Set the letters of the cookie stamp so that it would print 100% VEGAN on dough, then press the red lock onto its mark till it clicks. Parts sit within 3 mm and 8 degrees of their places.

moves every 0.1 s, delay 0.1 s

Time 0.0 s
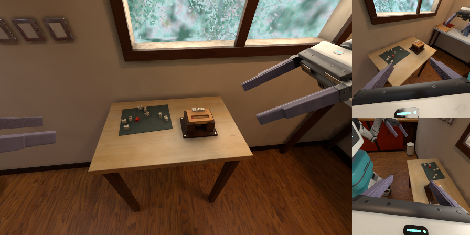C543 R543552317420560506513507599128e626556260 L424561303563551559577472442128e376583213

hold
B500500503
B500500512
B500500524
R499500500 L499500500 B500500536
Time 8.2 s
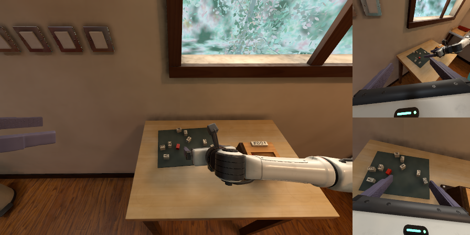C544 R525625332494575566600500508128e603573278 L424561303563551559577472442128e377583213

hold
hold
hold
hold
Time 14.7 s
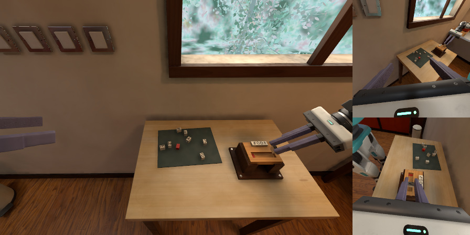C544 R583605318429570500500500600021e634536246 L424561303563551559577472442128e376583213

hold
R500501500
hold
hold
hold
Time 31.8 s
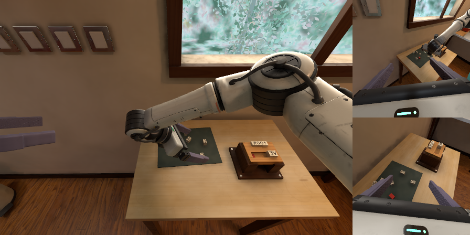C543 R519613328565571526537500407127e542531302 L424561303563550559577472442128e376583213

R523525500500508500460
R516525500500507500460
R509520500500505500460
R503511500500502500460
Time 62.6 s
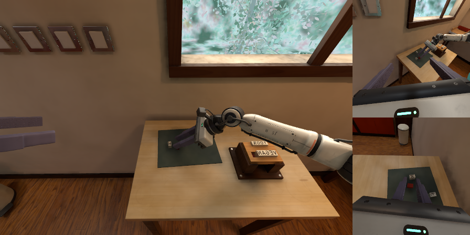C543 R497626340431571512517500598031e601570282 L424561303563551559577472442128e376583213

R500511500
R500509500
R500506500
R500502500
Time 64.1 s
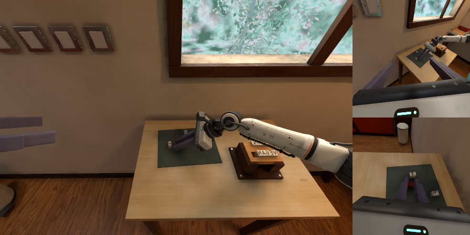C543 R497630339431571512518500598021e600571282 L424561303563551559577472442128e376583213

R507467498500498500500
R516461495500497500500
R528461491500496500500
R539466487500496500500
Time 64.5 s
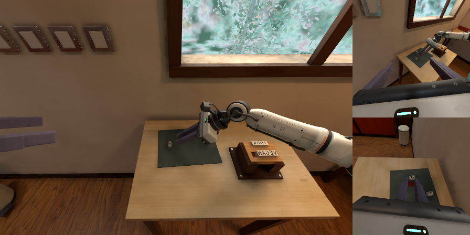C544 R501617339430571512516500599021e605566281 L424561303563551559577472442128e376583213

R546473486499496501500
R549479485499496501500
R551485484499496500500
R552488483500496500500
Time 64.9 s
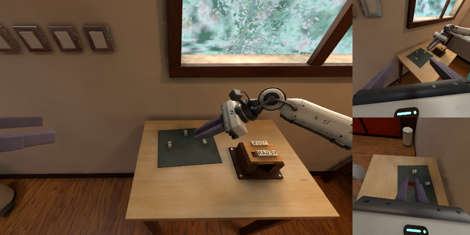C544 R523604332430571508511500599021e621557268 L424561303563550559577472442128e376583213

R553492483499495500500
R553495483499495500500
R554498483499496500500
R553502484500496500500
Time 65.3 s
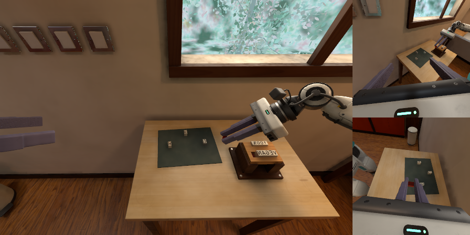C544 R546601325429571503505500600021e630551254 L424561303563550559577472442128e376583213

R549507485500496500500
R543512487499497500500
R527517491499498500500
R511520496
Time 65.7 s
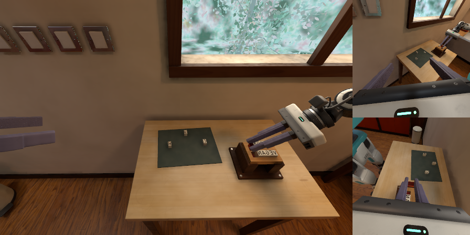C543 R564603319429570500500500600021e633548247 L424561303563550559577472442128e376583213

R503514499500499499500
hold
hold
hold
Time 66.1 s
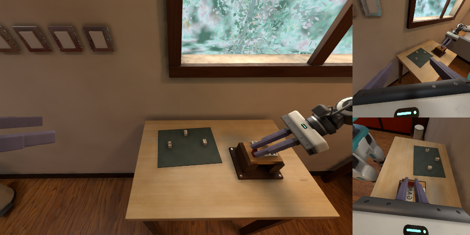C544 R567609318429571499499500600021e633548247 L424561303563551559577472442128e376583213

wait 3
R500500501
R501501501
R502503501
R501505500
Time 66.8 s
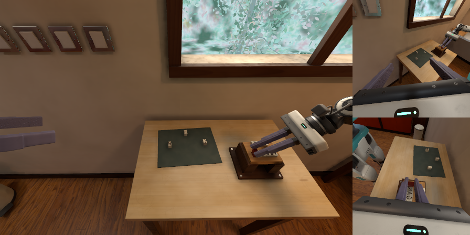C543 R567609318429571499499500600021e633549247 L424561303563551559577472442128e376583213

R500505500
R500505500500501500500
R500505500
R500504501
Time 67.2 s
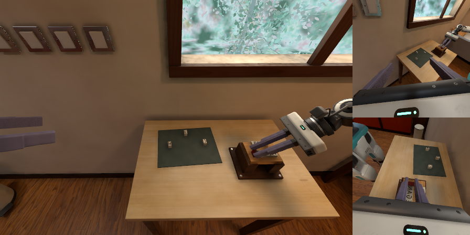C543 R567611318429571499499500600021e633549247 L424561303563551559577472442128e376582213

hold
hold
R501503500
R501505500
R501506500e500498501
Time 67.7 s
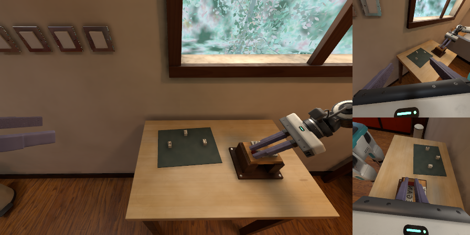C543 R567612319429570499499500600021e633549247 L424561303563550559577472442128e376583213

R501508501
R500509501
hold
R501509501
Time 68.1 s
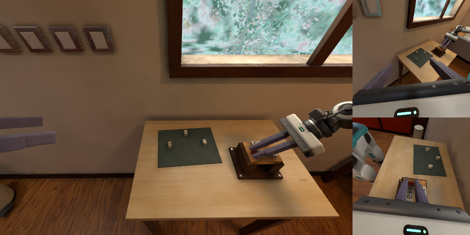C543 R568612319429570499499500600021e633549248 L424561303563550559577473442128e377583214

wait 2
R501505501
R501502501500500499510
hold
R501501501
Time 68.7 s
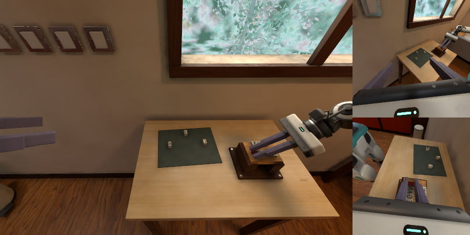C543 R568612318429570499499500600022e633549248 L424561303563550559577472442128e376583213

R500501501
R500501500500500499500
R500501500
hold
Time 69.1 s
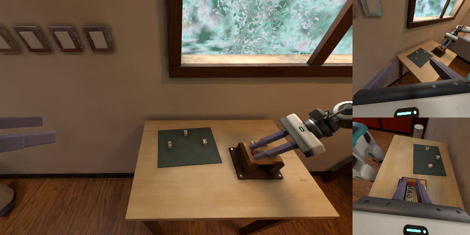C543 R568612319429571499499500600031e633549247 L424561303563551559577472442128e376583213

hold
R500492500
R501483500500501500540
R505475500500507500540
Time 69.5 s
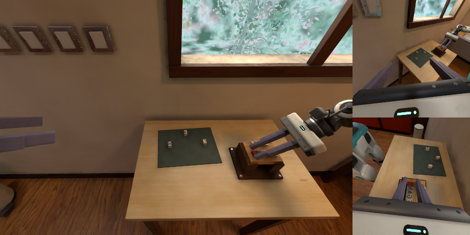C544 R568610319429571499499500600031e633549247 L424561303563551559577472442128e376583213

R511473498500514500540
R517473497500517500540
R521475497500517500540
R523478497500517501540
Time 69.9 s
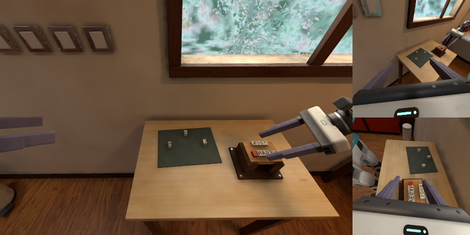C543 R573599318431571514520500598091e636540238 L424561303563550559577472442128e376583213

R524480496500516501526
R523482496500515500500
R520485497500513500500
R512492498500507500500
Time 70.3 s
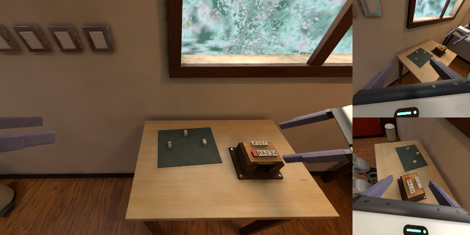C543 R583590316436571530543500590128e636528224 L424561303563550559577472442128e376583213

hold
R500500501500500500500
hold
hold
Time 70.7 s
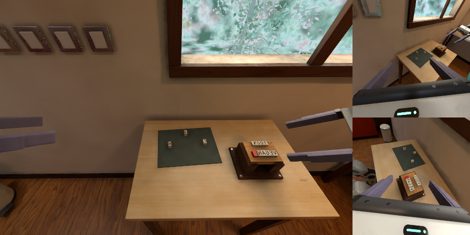C543 R585589316437571533546500589128e636526221 L424561303563551559577472442128e376583213

hold
hold
hold
hold
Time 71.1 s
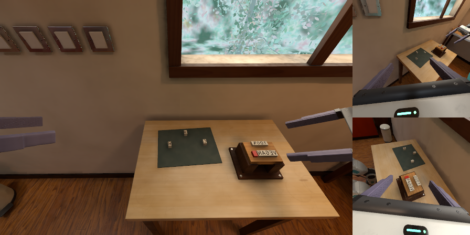C543 R585589316437571533546500589128e636526221 L424561303563551559577472442128e376583213

hold
hold
hold
hold
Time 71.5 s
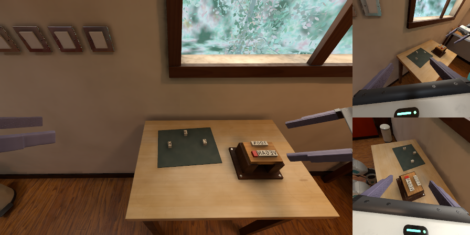C543 R585589316437571533546500589128e636526221 L424561303563551559577472442128e376583213

done
